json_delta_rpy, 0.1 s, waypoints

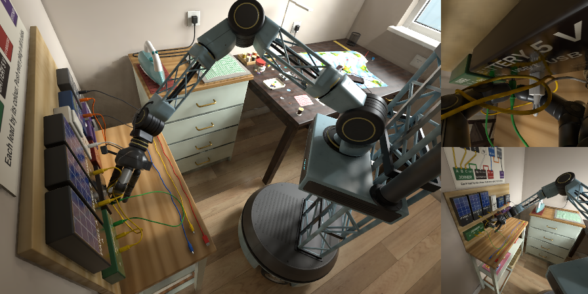R 708 504 862, -8 89 -46, 49 -37 -79, 3, tips 0 -16 159, 30 106 171, 0 10 160, -30 105 171. Base. Camera 335 702 1519, 18 -64 -75, -92 -37 10

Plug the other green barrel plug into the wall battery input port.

{"arm": {"position": {"x": -3.4, "y": 1.9, "z": -2.3}, "rotation": {"roll": 0.1, "pitch": -0.4, "yaw": 0.0}, "grip": 0.13, "thumb": {"thumb_x": 0.0, "thumb_y": -5.8, "thumb_z": -0.5}, "index": {"index_x": 0.0, "index_y": 17.1, "index_z": -12.9}, "middle": {"middle_x": 0.0, "middle_y": 11.0, "middle_z": 0.0}, "ring": {"ring_x": 0.0, "ring_y": 19.0, "ring_z": -14.0}}, "base": {"forward": 0.0, "left": 0.1, "turn_left": 0.0}}
